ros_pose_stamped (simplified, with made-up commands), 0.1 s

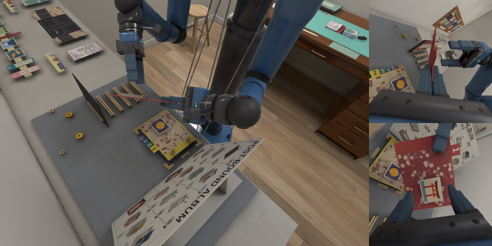R 445 -8 270, 40 65 -65, 49 45 75, 75. L 427 115 259, 36 -86 -35, -55 -50 66, 6. Base. Camera 651 390 670, -43 -37 -82, -74 67 8
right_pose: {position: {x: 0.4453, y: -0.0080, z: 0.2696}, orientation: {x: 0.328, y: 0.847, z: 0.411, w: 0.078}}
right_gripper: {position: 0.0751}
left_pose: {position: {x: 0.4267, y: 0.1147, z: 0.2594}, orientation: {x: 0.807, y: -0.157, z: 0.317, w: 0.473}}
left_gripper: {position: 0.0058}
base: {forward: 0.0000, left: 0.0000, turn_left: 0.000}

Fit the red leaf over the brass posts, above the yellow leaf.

right_pose: {position: {x: 0.4518, y: -0.0013, z: 0.2617}, orientation: {x: 0.329, y: 0.847, z: 0.411, w: 0.077}}
left_pose: {position: {x: 0.4269, y: 0.1147, z: 0.2593}, orientation: {x: 0.807, y: -0.157, z: 0.317, w: 0.473}}
left_gripper: {position: 0.0000}
base: {forward: -0.0002, left: -0.0001, turn_left: 0.000}
